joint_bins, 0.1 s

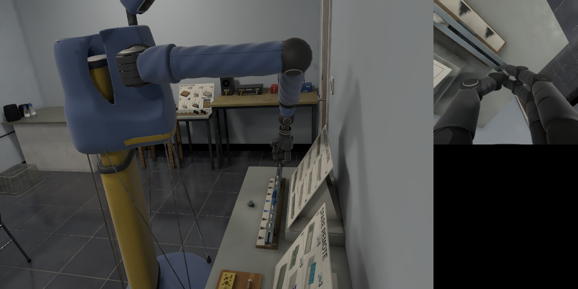R joints 92 23 -124 103 -48 0 60, 673 -13 77, -6 18 -98, -31 93 19, 0, tips 0 -5 174, 15 7 177, -15 3 177. Torso joints 837. Base. Camera 273 -1456 798, 5 93 -37, 99 -9 -10

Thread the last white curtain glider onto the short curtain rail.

128 129 128 129 128 128 128 0 128 128 128 128 128 128 128 128 128 128 128 128 128
